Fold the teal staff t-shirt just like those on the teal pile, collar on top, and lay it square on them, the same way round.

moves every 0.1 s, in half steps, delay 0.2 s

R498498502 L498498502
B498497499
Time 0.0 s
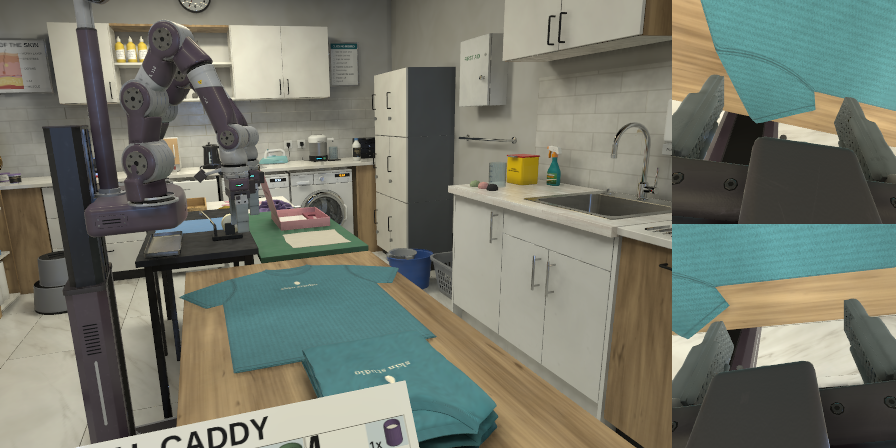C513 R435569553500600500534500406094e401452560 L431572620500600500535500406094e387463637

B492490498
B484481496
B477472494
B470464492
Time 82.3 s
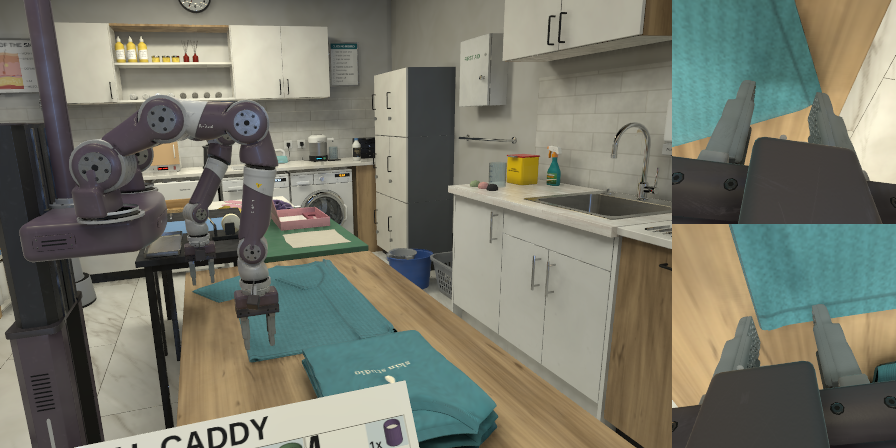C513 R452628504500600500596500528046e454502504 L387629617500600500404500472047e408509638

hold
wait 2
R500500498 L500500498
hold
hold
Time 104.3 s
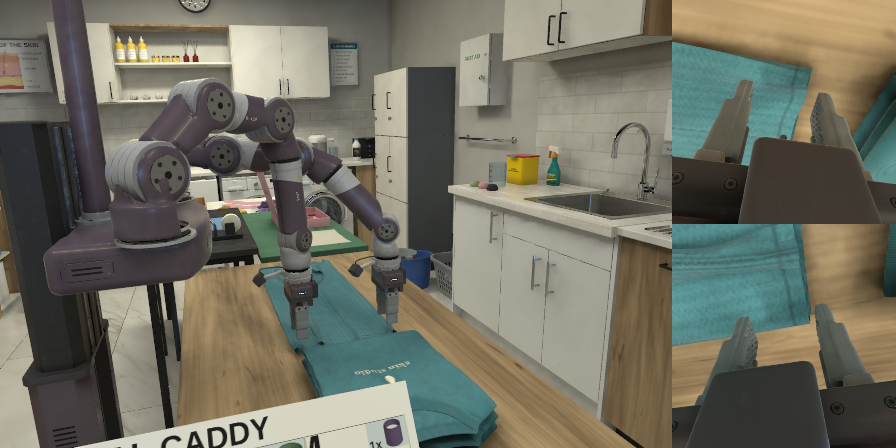C513 R475625513500600499528500404050e465501500 L528626529500600501526501404050e476523531

L498498500
hold
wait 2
R498500500 L498500500
R498502500 L498502502
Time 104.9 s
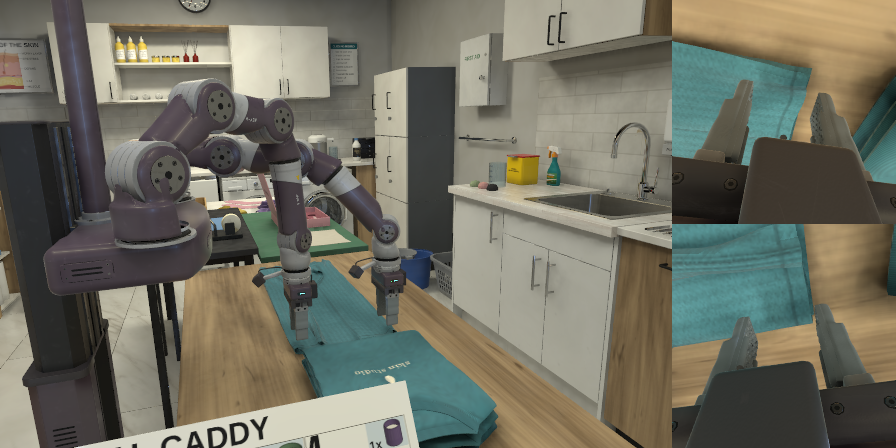C513 R475626513500600500528500404050e464501501 L528627528499600500527501404050e476523531

R498506502 L498504502
R500510502 L496508501
R500512502 L495512503498500498500
R498514502 L497516506
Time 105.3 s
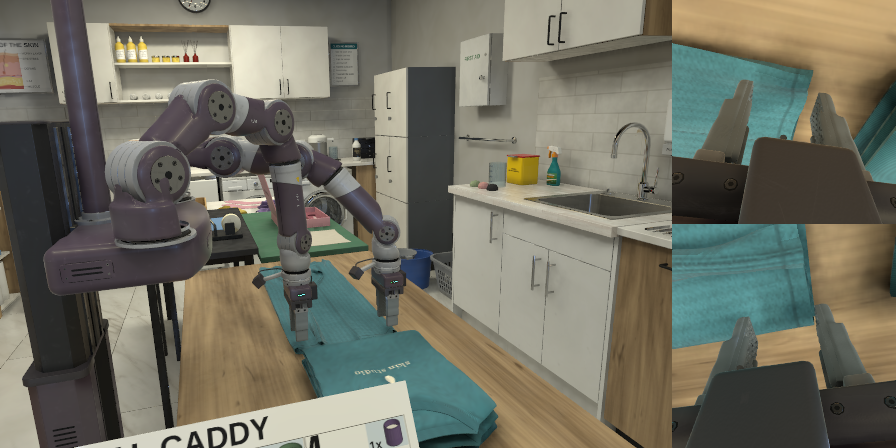C513 R475627513500600499528500404050e464502501 L528628529499600500527501404050e475524531

R497518504 L497518506
R497518504502500498500 L497518504
R497518504 L497518504
R498518502 L495516503
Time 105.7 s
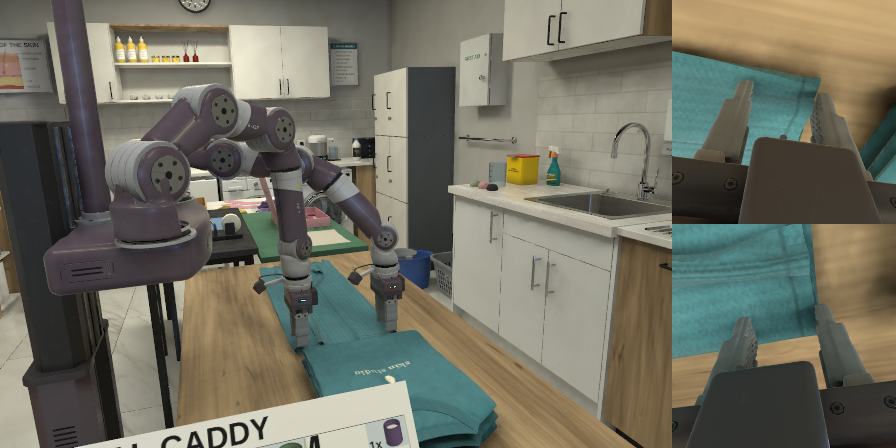C513 R475631514500600500528500404050e465506502 L527632530500600500527500404050e475527532

R500514502 L496514501
R498510500 L498510502
R498506500 L498506502
R498504500
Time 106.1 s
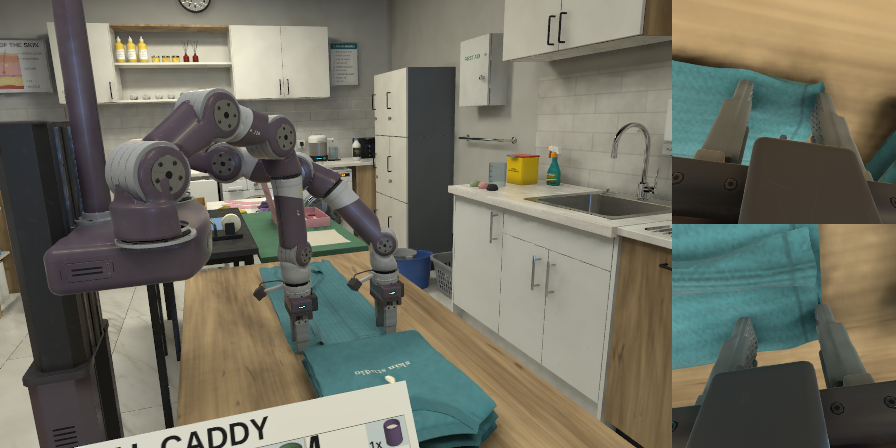C513 R475634515500600500528500404050e465509503 L527636531500600500527500404050e475531532

hold
hold
hold
hold
R498504500
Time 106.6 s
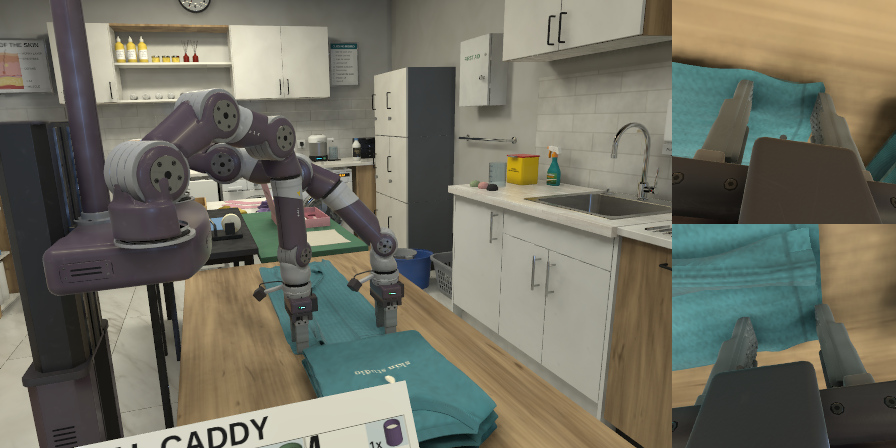C513 R475635515501600500527500404050e465510503 L527636531501600500527499404050e475532532

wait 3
R498506502500500500495 L498504502500498500495
R497506504 L495504503
R497504506500500500490 L495504505500500500494
R497504506 L495504507
R495506505502500502494 L495504507500500502495
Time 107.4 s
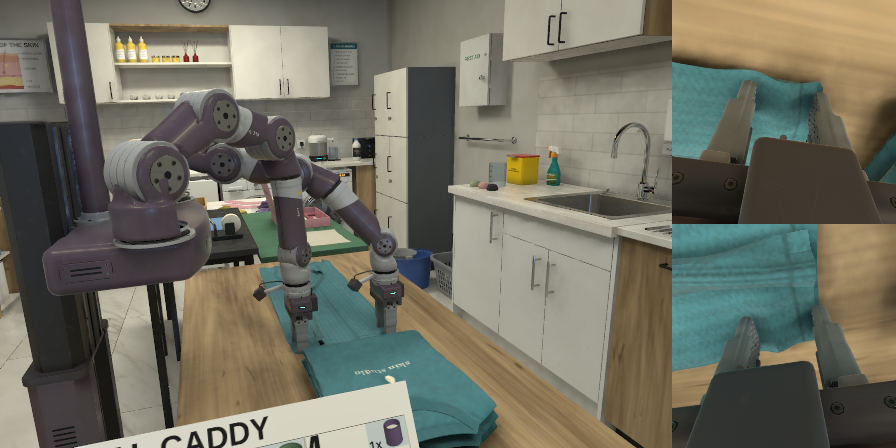C513 R475635515501600500527500404045e465510503 L527636531501600499528499404045e475532533

R495506505 L495504507
R495504505500500500495 L495504507502500500494
R495506505 L495504507
R495506505500498500495 L493504507500500500495
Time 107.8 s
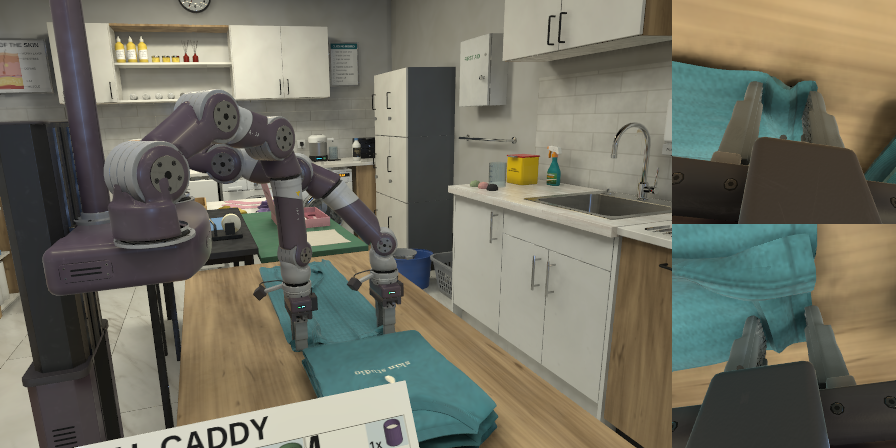C513 R474635516500600501527501404035e464510503 L527636532500600499528499404035e475532534

R497504507e493510497 L495504507e499502506
R497506507500500500494e493510495 L495504505500500500495
R495506505 L495504507
R495506505502500500495 L495504507502500502495
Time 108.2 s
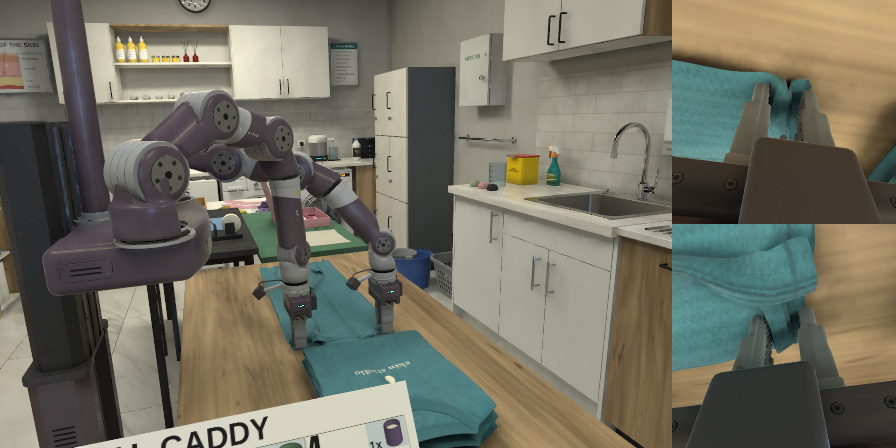C513 R474635518500600500528500404025e463510504 L526636533501600499528499404025e475531534

R495506505 L495504507
R497506506500500502492 L495504507500500500492
R496506509500500502492 L494504509500500500492
R494504509500500500495 L494506509
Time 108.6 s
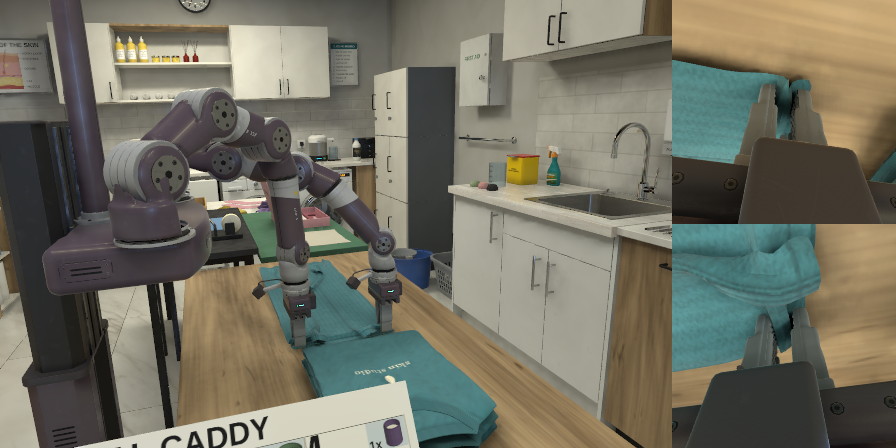C513 R474635519501600501528501404016e462511504 L526636534500600500528500404016e475531535

hold
hold
hold
R497492504 L493492505502502500500
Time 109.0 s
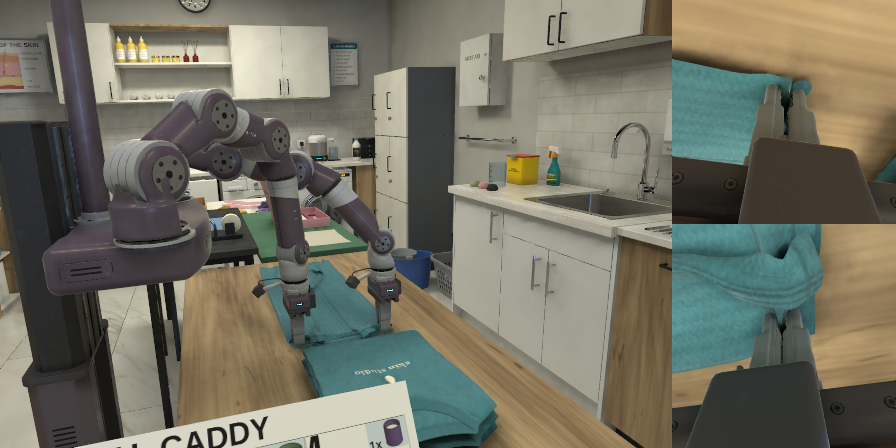C513 R473635520500600500527500404006e462511504 L526636535501600499528499404007e475531536

R495480507e492488490 L493480507
R495470507500500502500 L495470507
R495464507 L495464507
R494462509 L494462509
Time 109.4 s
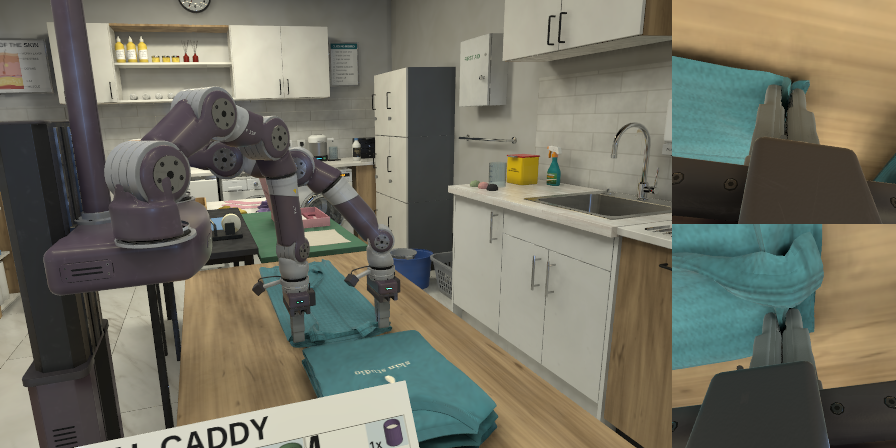C513 R473633521500600500528500404006e461509504 L525634536500600500527500404007e475528536

R496460511 L494460511
R495458515 L493458513
R493458517 L493456517
R492456519 L492452519
